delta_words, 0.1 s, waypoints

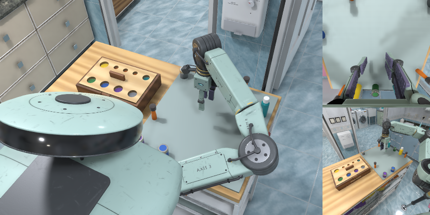R 88 887 795, 0 100 0, 46 0 89, 48. Base. Camera 997, -6 75 66, 100 8 0

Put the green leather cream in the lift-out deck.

R right 108 down 3 near 59 tipaway 0 B501500500
